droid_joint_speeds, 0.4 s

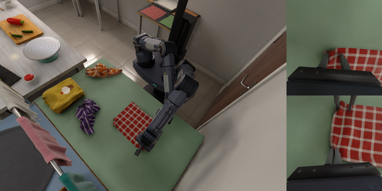R joints -71 80 -22 67 -13 34 59, 424 301 823, 45 12 -89, 26 -97 0, 4. L joints 7 53 -7 71 -14 48 -3, 601 296 818, 9 -5 -99, 0 -100 5, 36. Torso joints 496. Base. Camera 773 366 1747, -43 -29 -86, -65 75 7

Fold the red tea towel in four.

[0.00, 0.00, 0.00, -0.01, 0.00, 0.00, 0.00, 0.98, 0.01, 0.02, 0.00, -0.01, 0.00, -0.01, 0.00, 0.68, 0.000, 0.000, 0.000, 0.000]
